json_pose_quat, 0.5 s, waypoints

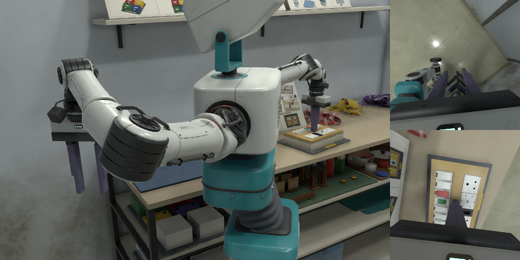R -201 -771 66, 0 0 -100, -77 64 0, 0. L 331 330 255, 0 0 -100, 99 12 0, 44. Base. Camera -105 1020 634, 25 -92 -31, -97 -25 -4
{"right": {"position": [-0.201, -0.771, 0.066], "rotation": [0.001, 0.423, -0.906, 0.002], "gripper": 0.000}, "left": {"position": [0.331, 0.330, 0.255], "rotation": [0.001, 0.662, 0.750, -0.001], "gripper": 0.044}, "base": [0.000, 0.000, 0.000]}

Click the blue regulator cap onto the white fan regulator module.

{"right": {"position": [-0.150, -0.760, 0.093], "rotation": [-0.001, 0.424, -0.906, 0.000]}, "left": {"position": [0.330, 0.330, 0.255]}}
